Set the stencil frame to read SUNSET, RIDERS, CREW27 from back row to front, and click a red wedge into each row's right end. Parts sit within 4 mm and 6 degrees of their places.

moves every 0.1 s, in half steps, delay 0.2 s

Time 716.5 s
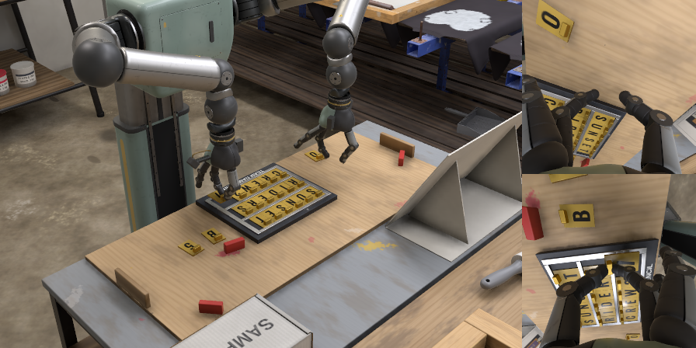C530 R469724614498600501436498577003t500490644i523579645m500511646r477578645e415624578 L546724655496600502588505452029t500524645i523399630m500478646r477398629e563622722

R500512509 L622500550503482499500
R497508501 L614506548503482499500
L595512542501484498500
L577516535501488498500e502508501
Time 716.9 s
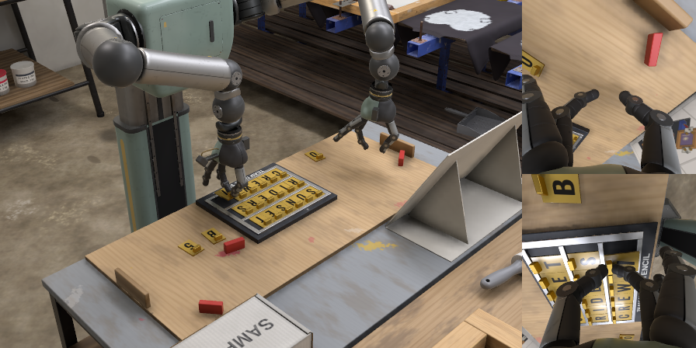C530 R471728619499600502435498576003t500490644i523579645m500511646r477578645e418625579 L574724666494600503594506465029t500524645i523399630m500478646r477398629e565625732

L544516519501494498500
L520516510
L505512504501498498500
L497508501
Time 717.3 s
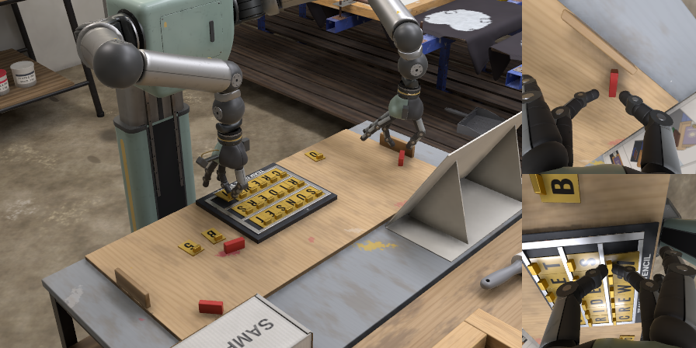C530 R471728619499600502435498576003t500490644i523579645m500511646r477578645e418625578 L588728673494600503596506473029t500524645i523399630m500478646r477398629e566626734

L496502498
hold
hold
hold
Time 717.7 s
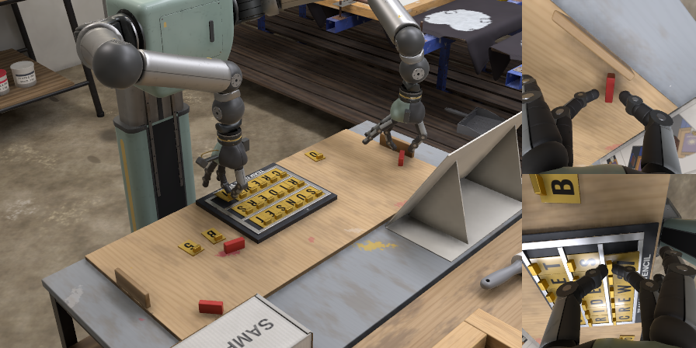C530 R471728619499600502435498576003t500490644i523579645m500511646r477578645e418625578 L589730673495600503596506473029t500524645i523399630m500478646r477398629e566627733

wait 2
R496500498 L495498497
R495500497
L496496500
hold
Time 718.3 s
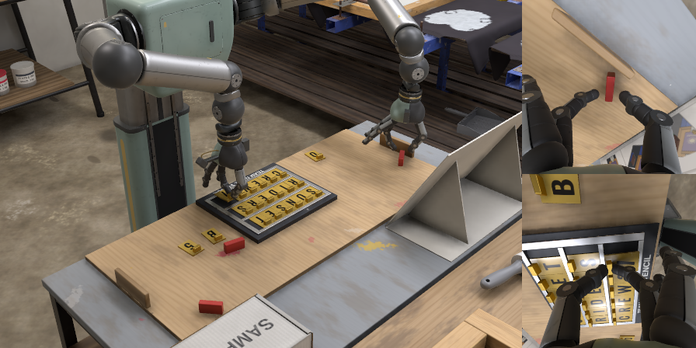C530 R471728618499600502435498576003t500490644i523579645m500511646r477578645e418625578 L588730672495600503596506473029t500524645i523399630m500478646r477398629e566627733

hold
R497502501496500498500
R499506502494502495500
R496508503
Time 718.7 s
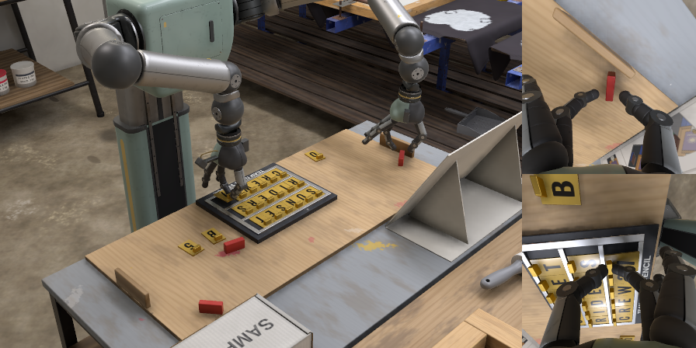C530 R470729618499600501435499576003t500490644i523579645m500511646r477578645e418626578 L588730673495600503596506473029t500524645i523399630m500478646r477398629e566627733

R496508503
R496506503
R496504503
R496504503502500501500
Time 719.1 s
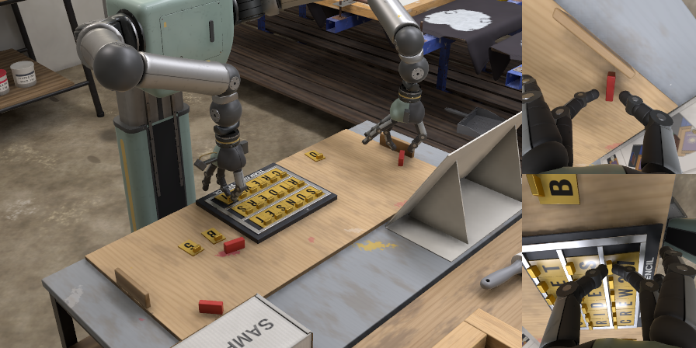C530 R470731619501600499435501576003t500490644i523579645m500511646r477578645e418627578 L588730673495600503596506473029t500524645i523399630m500478646r477398629e566627733

R498504504505500504500
R501502503506500505500
R501502503506500505500
hold
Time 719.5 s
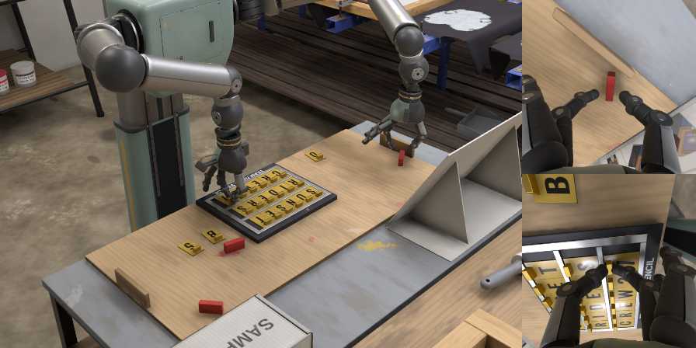C530 R471732619498600502435497576003t500490644i523579645m500510646r477578645e419628578 L588730672495600503596506473029t500524645i523399630m500478646r477398629e566627733

hold
hold
Rt500509496m500484493
R497500501t500501500m500499500
Rt500499500m500501500
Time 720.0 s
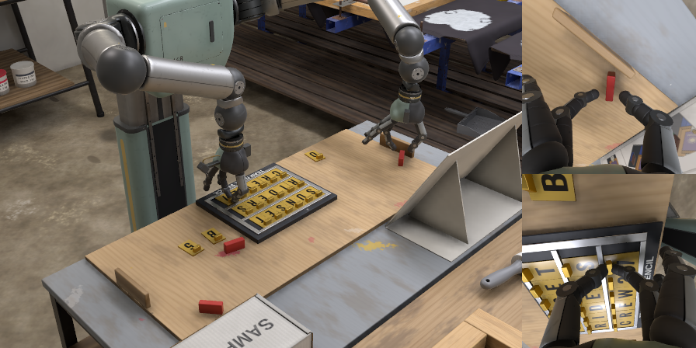C530 R471732619497600503435496576003t500490644i523579645m500511646r477578645e420628578 L588730673495600503596506473029t500524645i523399630m500478646r477398629e566627733

hold
Rt500500499m500500499
Rt500500499m500501499
Rt500495499i500502499m500505499r500502499
Rt500489500i500512493m500509500r500512493
Rt500486500i500516491m500509501r500517491
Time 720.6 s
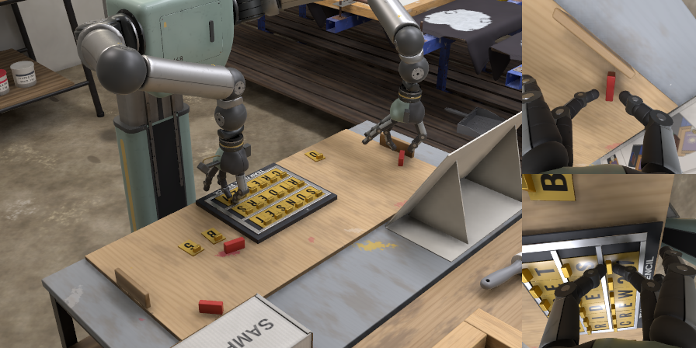C530 R471732619497600503435495576008t500487645i523579645m500513646r477578645e420628578 L588730673495600503596506473029t500524645i523399630m500478646r477398629e566627733

Rt500491500i500516490r500516490
Rt500496501i500512491r500513491
Ri500508493r500505496
R497500501i500506495
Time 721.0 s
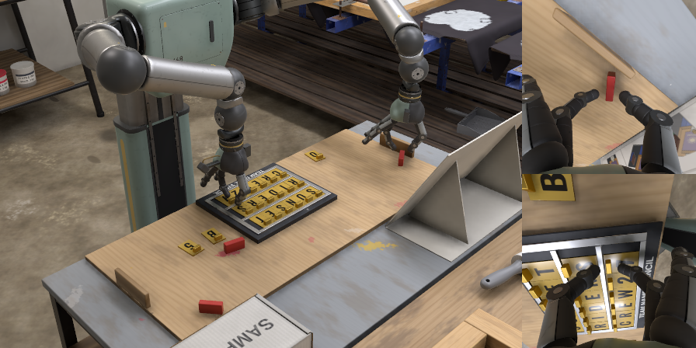C530 R471732619497600503435495576028t500476644i523595636m500522646r477595636e420628578 L588730673495600503596506473029t500524645i523399630m500478646r477398629e566627733

Rr500504496
Rr500504497
R497498501
R497494501r500504497
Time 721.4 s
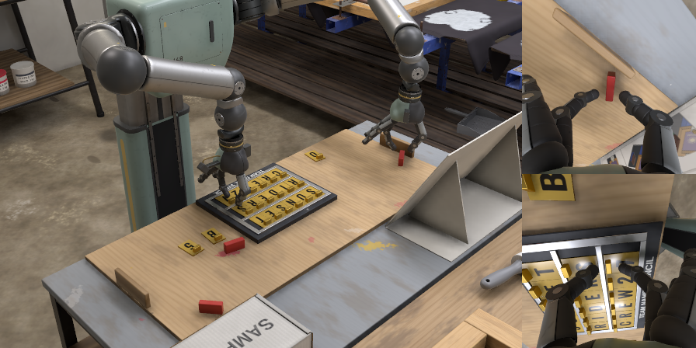C530 R471732619497600503435495576029t500475645i523602629m500522646r477599632e420628578 L588730673495600503596506473029t500524645i523399630m500478646r477398629e566627733

R497486501r500502498
R498476499
R497466496
R497464483500502500500r500502498
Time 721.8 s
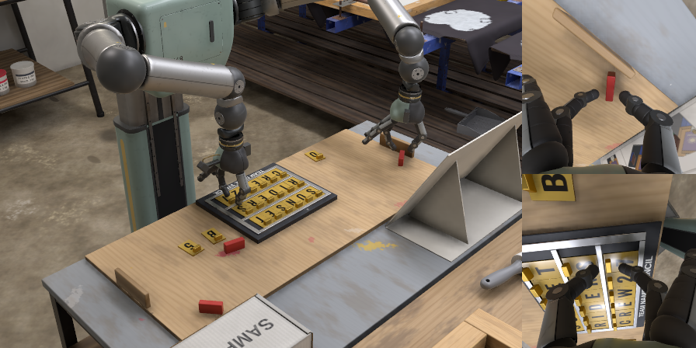C530 R471730619497600503435496576029t500475645i523602629m500522646r477602630e419627578 L588730673495600503596506473029t500524645i523399630m500478646r477398629e566627733

R498468463500506500500
R500476436500510500500
R500490407500514500500e461492492
R502500385500518500500
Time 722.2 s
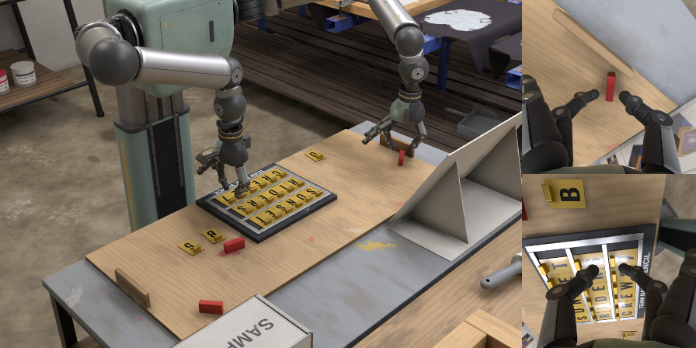C530 R471723613497600503438496578029t500475645i523602629m500522646r477600631e413623578 L588730673495600503596506473029t500524645i523399630m500478646r477398629e566627733

R502504372500520500500
R501510383500520500500
R500514402500516500500
R499518433500512500500
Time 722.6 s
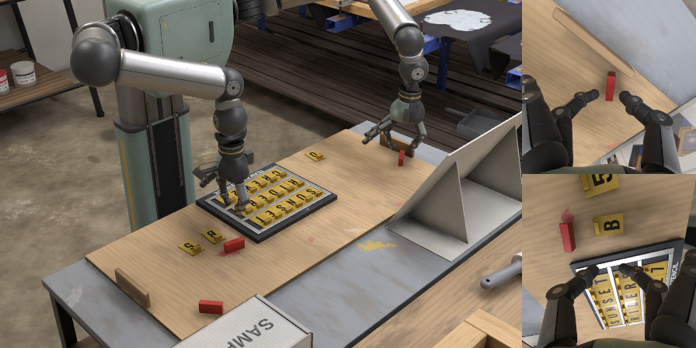C530 R472723588498600505449495586029t500475645i523602629m500522646r477600631e406624576 L588730672495600503596506473029t500524645i523399630m500478646r477398629e566627733

R499518464
R499516484498502499500
R497510496
R497506501
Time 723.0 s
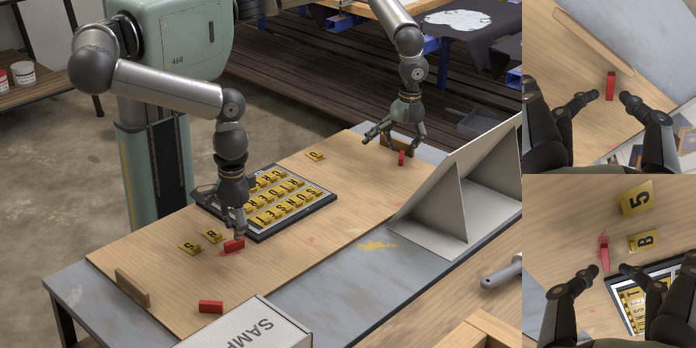C530 R473727575498600506455494589029t500475645i523602629m500522646r477600631e406627575 L588730672495600503596506473029t500524645i523399630m500478646r477398629e566627733

hold
hold
hold
hold
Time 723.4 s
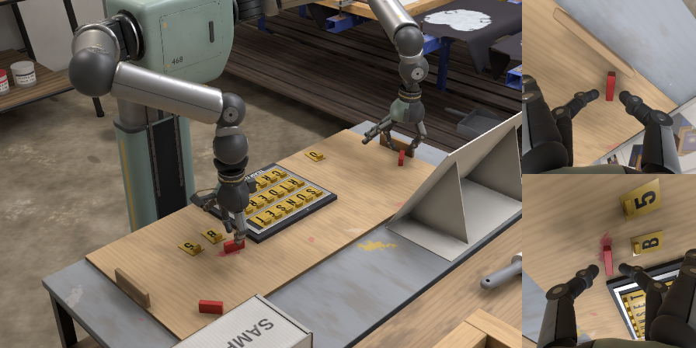C530 R473729575498600505455495589029t500475645i523602629m500522646r477600631e406628575 L588730672495600503596506473029t500524645i523399630m500478646r477398629e566627733

hold
R499512502t500505499m500497500r500502498
R499524502t500506499m500495500
R499526502t500506500
R500520500t500505500m500495500e513506502
R497514501t500505500m500495500
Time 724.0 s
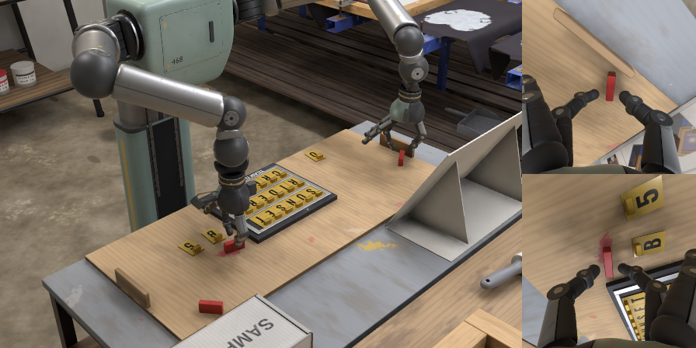C530 R473732575498600505455494589022t500479645i523602629m500519647r477600632e407630575 L588730673495600503596506473029t500524645i523399630m500478646r477398629e566627733

R497506501t500505500m500495500
Rt500505500m500495500
Rt500505500m500495500
Rt500504498m500493497
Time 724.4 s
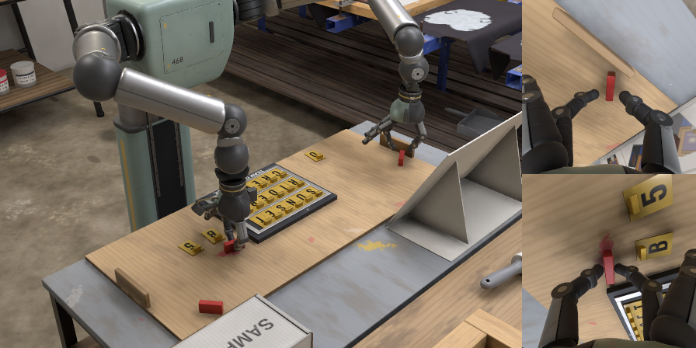C530 R473735575498600505455495589012t500484645i523602629m500514647r477600632e408630575 L588730673495600503596506473029t500524645i523399630m500478646r477398629e566627733

Rt500511495i500496504m500482491r500499500
Rt500518491i500494505m500472484r500497503
R497496501t500520490i500494505m500470483r500494504
R497488501t500520490i500494505r500495504 L497498501
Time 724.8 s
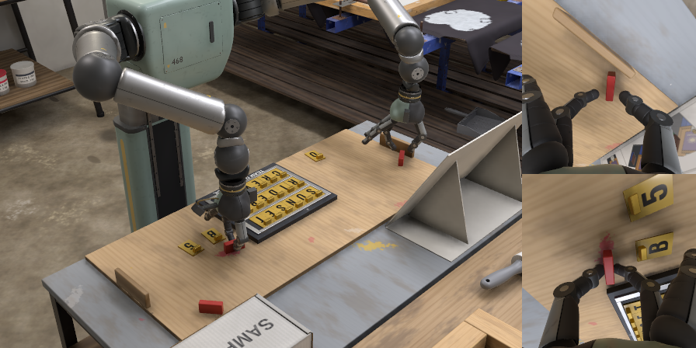C530 R473735575498600505455495589008t500486645i523599632m500512646r477597634e408630575 L588730672495600503596506473029t500524645i523399630m500478646r477398629e566627733

R497476501i500494505r500494504
R499462502i500493505r500493504
R499452502499498502500r500495503
R500454504499488502500r500494503
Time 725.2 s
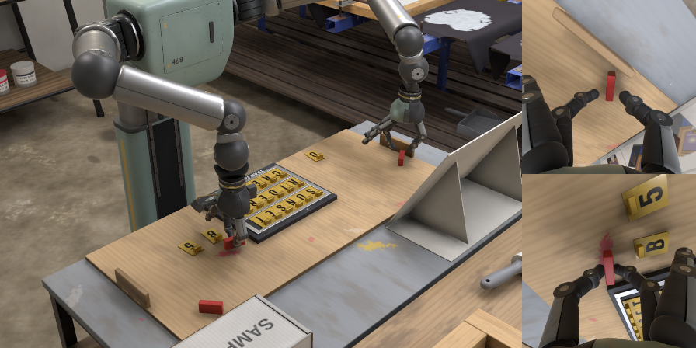C530 R473730575498600505455495589008t500487644i523592638m500512646r477590639e407628575 L588730672495600503596506473029t500524645i523399630m500478646r477398629e566627733

R504462511500476500500i500496502r500493504
R509476518500454500500
R515490525500432500500i500495503r500495503
R517498533502416501500i500495503e536478513
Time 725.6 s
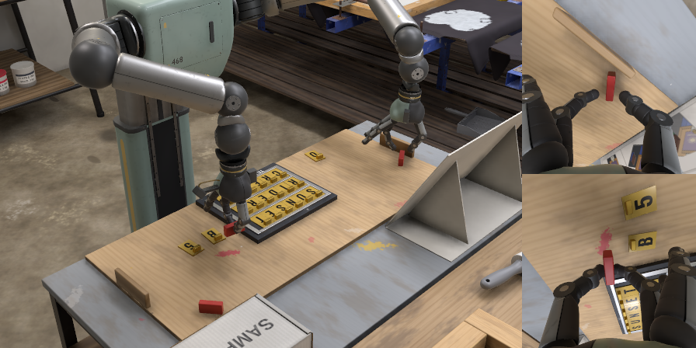C530 R474722577497600504439495579008t500487644i523587641m500512646r477582643e408623577 L588730672495600503596506473029t500524645i523399630m500478646r477398629e566627733

R518498536502406501500
R518498536500400500500
R519500538501400498500
R519502538501400498500
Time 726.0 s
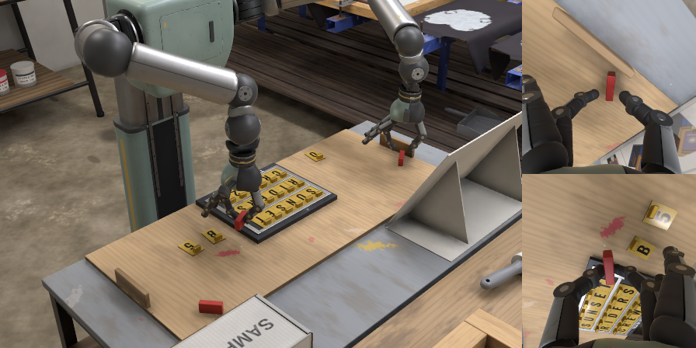C530 R479722584495600501402494521008t500487644i523582644m500512646r477580645e416618580 L588730673495600503596506473029t500524645i523399630m500478646r477398629e566627733

R517506535500406500500e537480520
R513510528500420500500
R513512524500434500500
R506516514500458500500
